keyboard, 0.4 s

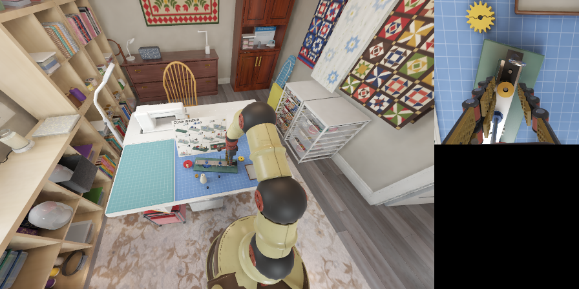R 92 904 591, 0 100 0, 25 0 -97, 35. Camera 988, 0 77 64, 100 0 0

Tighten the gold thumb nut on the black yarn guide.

> w1 q51
